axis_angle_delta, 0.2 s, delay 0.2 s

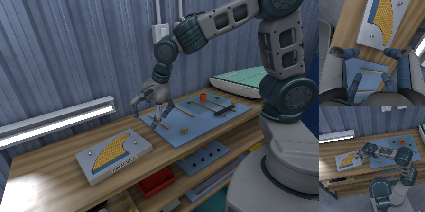R 503 124 135, 37 9 -92, 84 -46 29, 92, tips 0 -56 158, 55 0 158, 0 55 158, -56 0 157. Base. Camera 27 457 445, 70 -56 -43, -66 -75 -10

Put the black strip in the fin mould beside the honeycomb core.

position: -4.2 -12.0 0.0; rotation: -0.29 -0.28 -0.91 10.3; gripper: 9.2; thumb: 0.0 0.0 0.0; index: 0.0 0.0 0.0; middle: 0.0 0.0 0.0; ring: -0.1 0.0 0.0
base: 0.0 0.0 0.0
